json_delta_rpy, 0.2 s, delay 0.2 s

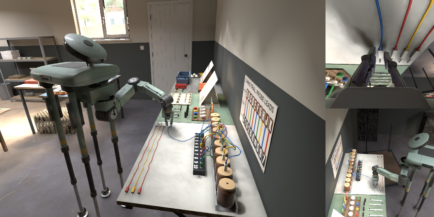R 500 340 854, -16 38 -91, -93 -38 0, 20. Base. Camera 1137 -781 1501, -49 79 -38, 86 51 -3

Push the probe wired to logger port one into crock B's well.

{"arm": {"position": {"x": -0.1, "y": 0.2, "z": -0.9}}}
